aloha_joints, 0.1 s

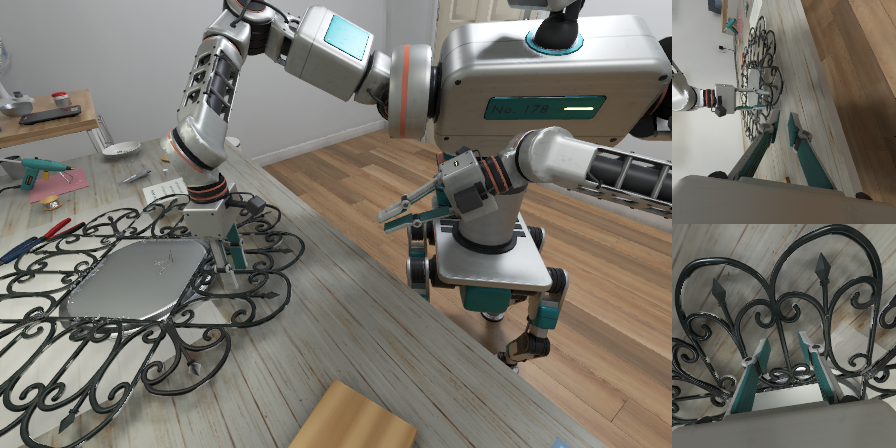R joints 8 121 -8 101 137 -72 110, 519 -595 29, 0 0 -100, 99 12 0, 49. L joints 102 1 -84 109 -137 51 -77, 438 -290 119, 4 -87 -50, 0 50 -87, 17. Torso joints 126. Camera 962 -273 479, -80 -19 -57, -19 98 -6
[1.778, 0.019, -1.461, 1.901, -2.399, 0.882, -1.343, 0.12, 0.137, 2.106, -0.133, 1.769, 2.400, -1.258, 1.917, 0.34, 0.126]

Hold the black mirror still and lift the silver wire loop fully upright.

[1.778, 0.019, -1.461, 1.901, -2.400, 0.882, -1.342, 0.12, 0.151, 2.113, -0.137, 1.768, 2.414, -1.270, 1.916, 0.35, 0.126]
